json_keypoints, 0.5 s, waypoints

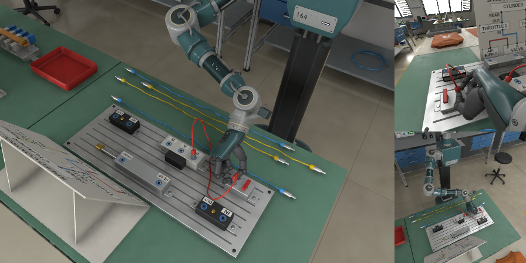R 625 54 46, 35 55 -76, 86 -50 3, 3, tips 18 34 107, 18 58 109, 7 45 63, -10 43 56, -22 42 51. Base. Camera 1082 217 782, -56 -35 -75, -56 83 3
{"arm": {"points": [583.3, -12.9, 137.3, 615.0, 59.4, 46.2, 634.7, 48.0, 46.8], "thumb": [17.8, 34.0, 107.1], "index": [18.4, 58.5, 108.6], "middle": [6.7, 45.0, 63.1], "ring": [-9.9, 42.7, 55.8], "little": [-22.2, 42.0, 51.3]}, "base": [0.0, 0.0, 0.000]}

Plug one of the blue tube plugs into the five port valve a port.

{"arm": {"points": [557.4, -91.9, 237.0, 575.8, -33.6, 132.4, 606.1, -48.3, 135.0], "thumb": [16.8, 26.5, 107.0], "index": [17.0, 67.9, 107.6], "middle": [6.7, 43.6, 72.9], "ring": [-9.7, 40.6, 64.5], "little": [-21.7, 39.6, 58.0]}, "base": [0.0, -0.1, 0.000]}
